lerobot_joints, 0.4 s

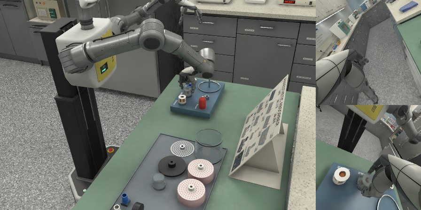R joints 113 17 -137 73 4 67 44, 538 73 84, 0 0 -100, -91 41 0, 31, tips 13 18 134, 16 83 136, 7 47 80, -11 43 71. L joints -5 79 37 132 72 -100 50, 443 540 275, -1 -1 -100, -93 -36 1, 104, tips 9 10 133, 25 -112 135, 7 -113 135, -11 -113 131. Torso joints 702. Base. Camera 888 -1304 954, -29 77 -56, 95 31 -7
{"right_j1.pos": 113.0, "right_j2.pos": 17.2, "right_j3.pos": -136.9, "right_j4.pos": 73.4, "right_j5.pos": 3.8, "right_j6.pos": 67.1, "right_j7.pos": 44.3, "right_grip.pos": 30, "right_thumb_x.pos": 13.3, "right_thumb_y.pos": 18.3, "right_thumb_z.pos": 134.0, "right_index_x.pos": 15.8, "right_index_y.pos": 83.3, "right_index_z.pos": 135.7, "right_middle_x.pos": 7.0, "right_middle_y.pos": 47.0, "right_middle_z.pos": 80.1, "right_ring_x.pos": -10.8, "right_ring_y.pos": 43.2, "right_ring_z.pos": 71.0, "left_j1.pos": -4.9, "left_j2.pos": 79.1, "left_j3.pos": 37.0, "left_j4.pos": 132.2, "left_j5.pos": 72.0, "left_j6.pos": -99.6, "left_j7.pos": 50.2, "left_grip.pos": 100, "left_thumb_x.pos": 8.8, "left_thumb_y.pos": 9.9, "left_thumb_z.pos": 133.1, "left_index_x.pos": 24.9, "left_index_y.pos": -112.5, "left_index_z.pos": 134.8, "left_middle_x.pos": 6.5, "left_middle_y.pos": -112.6, "left_middle_z.pos": 135.3, "left_ring_x.pos": -11.4, "left_ring_y.pos": -113.2, "left_ring_z.pos": 131.3, "t1.pos": 702.4, "forward.pos": 0.0, "left.pos": 0.0, "turn_left.pos": 0.0}

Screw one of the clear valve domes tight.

{"right_j1.pos": 112.9, "right_j2.pos": 17.0, "right_j3.pos": -136.9, "right_j4.pos": 73.1, "right_j5.pos": 3.8, "right_j6.pos": 67.4, "right_j7.pos": 44.4, "right_grip.pos": 10, "right_thumb_x.pos": 15.4, "right_thumb_y.pos": 42.3, "right_thumb_z.pos": 129.3, "right_index_x.pos": 19.1, "right_index_y.pos": 58.5, "right_index_z.pos": 130.1, "right_middle_x.pos": 7.0, "right_middle_y.pos": 47.0, "right_middle_z.pos": 76.1, "right_ring_x.pos": -10.8, "right_ring_y.pos": 43.7, "right_ring_z.pos": 68.5, "left_j1.pos": -4.9, "left_j2.pos": 79.1, "left_j3.pos": 37.0, "left_j4.pos": 132.2, "left_j5.pos": 72.0, "left_j6.pos": -99.6, "left_j7.pos": 50.2, "left_grip.pos": 100, "left_thumb_x.pos": 8.8, "left_thumb_y.pos": 9.9, "left_thumb_z.pos": 133.1, "left_index_x.pos": 24.9, "left_index_y.pos": -112.5, "left_index_z.pos": 134.8, "left_middle_x.pos": 6.5, "left_middle_y.pos": -112.6, "left_middle_z.pos": 135.3, "left_ring_x.pos": -11.4, "left_ring_y.pos": -113.2, "left_ring_z.pos": 131.3, "t1.pos": 702.4, "forward.pos": 0.0, "left.pos": 0.0, "turn_left.pos": 0.0}
